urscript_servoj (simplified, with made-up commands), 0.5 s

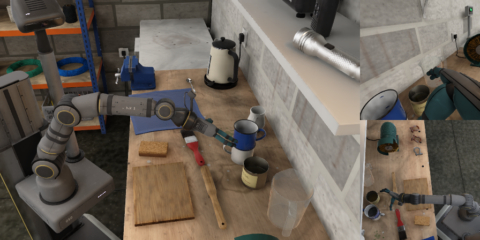R joints -41 21 -3 73 -20 22 94, 555 399 182, 27 80 -53, 94 -33 -1, 81, tips 12 -31 89, 18 110 90, 3 111 91. Torso joints 391. Camera 981 -340 854, -52 61 -60, 77 64 -1
servoj([-0.7165, 0.3731, -0.0525, 1.2809, -0.3505, 0.3873, 1.6320])
rq_move(0)
set_thumb([0.012, -0.031, 0.089])
set_index([0.018, 0.110, 0.090])
set_middle([0.003, 0.111, 0.091])
set_torso([0.391])

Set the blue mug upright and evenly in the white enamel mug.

servoj([-0.6858, 0.3314, -0.0309, 1.3110, -0.3226, 0.3974, 1.5898])
rq_move(1)
set_index([0.017, 0.111, 0.089])
